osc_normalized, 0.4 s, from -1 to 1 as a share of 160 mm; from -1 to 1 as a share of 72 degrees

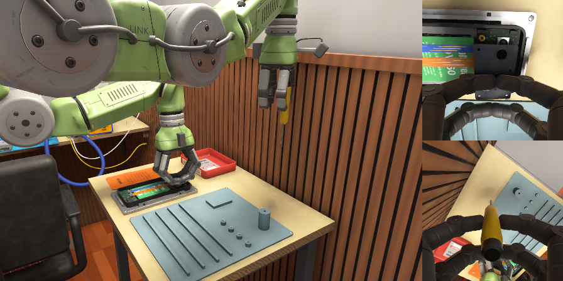R 627 -86 1061, 0 0 -100, -89 -46 0, 11, tips 19 -14 130, 18 13 131, -18 6 130, -18 -6 130. L 511 115 853, -2 -12 -99, 99 -13 0, 0, tips 18 10 130, 18 -4 130, -18 -5 131, -18 5 130. Base. Camera 116 -478 1218, 61 72 -34, 76 -65 0

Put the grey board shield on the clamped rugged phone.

[0.000, 0.000, 0.000, 0.000, 0.000, 0.000, 1.00, 0.000, 0.000, 0.000, 0.000, 0.000, 0.000, 0.000, 0.000, 0.000, 0.000, 0.000, 0.000, 0.037, 0.037, -0.046, -0.001, 0.002, -0.005, 1.00, 0.000, 0.000, 0.000, 0.000, 0.000, 0.000, 0.000, 0.000, 0.000, 0.000, 0.000, 0.000, 0.000, 0.000, 0.000]
